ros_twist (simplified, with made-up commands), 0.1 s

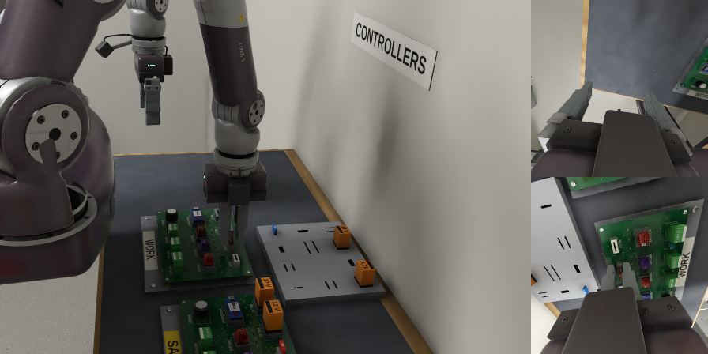R 338 6 47, -1 -1 -100, -100 8 1, 15. L 245 358 146, 0 0 -100, 0 -100 0, 94. Base. Camera 126 -764 540, 29 85 -43, 95 -29 7

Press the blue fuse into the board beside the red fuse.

right_twist: {linear: {x: 0.031, y: 0.008, z: 0.082}, angular: {x: 0.00, y: 0.00, z: 0.00}}
right_gripper: {position: 0.015}
left_twist: {linear: {x: 0.000, y: 0.000, z: 0.000}, angular: {x: 0.00, y: 0.00, z: 0.00}}
left_gripper: {position: 0.094}
cmd_vel: {linear: {x: 0.000, y: 0.000}, angular: {z: 0.00}}
